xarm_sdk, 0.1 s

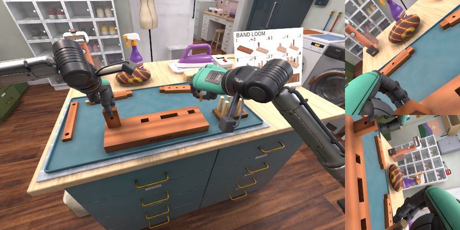R 542 -127 155, 61 -13 -78, 53 81 27, 5, tips 16 36 124, 24 55 125, 6 58 125, -10 42 56, -22 42 51. L 541 168 109, 0 0 -100, -98 -21 0, 14, tips 15 -30 124, 24 -60 126, 6 -60 125, -10 -41 58, -21 -40 53. Base. Head -4 33. Camera 145 -6 415, 76 -6 -65, -7 -100 1
right.set_servo_cartesian([541.9, -127.1, 155.2, 160.9, 34.1, 135.9])
right.set_gripper_position(47)
right.move_thumb(15.7, 35.7, 123.8)
right.move_index(24.1, 54.6, 125.0)
right.move_middle(6.3, 57.6, 125.2)
right.move_ring(-10.1, 42.1, 56.1)
right.move_little(-21.9, 41.6, 51.0)
left.set_servo_cartesian([541.4, 168.3, 109.4, -179.9, -0.1, -77.8])
left.set_gripper_position(128)
left.move_thumb(15.1, -30.2, 124.5)
left.move_index(23.7, -59.6, 125.6)
left.move_middle(6.4, -59.8, 125.3)
left.move_ring(-9.9, -40.8, 58.4)
left.move_little(-21.3, -39.9, 53.0)
base.move(0.0, 0.0, 0.0)
head.move(-3.8, 33.1)

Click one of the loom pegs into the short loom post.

right.set_servo_cartesian([525.3, -78.4, 143.6, 159.5, 43.9, 142.6])
right.set_gripper_position(0)
right.move_thumb(17.4, 50.0, 119.0)
right.move_index(22.1, 48.4, 123.0)
right.move_middle(5.6, 48.8, 121.4)
right.move_ring(-10.3, 43.4, 55.6)
right.move_little(-21.6, 41.8, 51.2)
left.set_servo_cartesian([541.2, 168.2, 109.5, -180.0, -0.1, -77.8])
left.set_gripper_position(0)
left.move_thumb(17.2, -52.6, 116.6)
left.move_index(21.7, -47.4, 121.4)
left.move_middle(5.6, -48.4, 120.3)
left.move_ring(-9.9, -41.1, 56.8)
left.move_little(-21.1, -40.6, 52.1)
base.move(-0.1, 0.2, 0.0)
